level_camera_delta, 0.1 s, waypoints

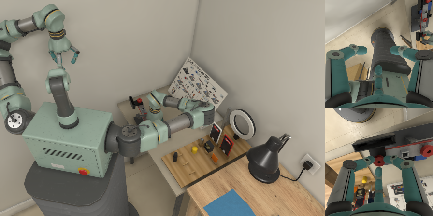R 19 1170 931, 0 100 0, 32 0 95, 26, tips 0 -21 147, 19 11 147, -18 11 147. L -407 768 965, 0 100 -1, 83 1 56, 59, tips 0 38 139, 32 -19 139, -32 -19 139. Base. Camera 1340, 4 73 68, 100 -6 0

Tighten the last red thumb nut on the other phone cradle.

R500503500500493500493t500503500i497499500m503498500 L500500500500500500501t500500500i500500500m500500500 B500501500
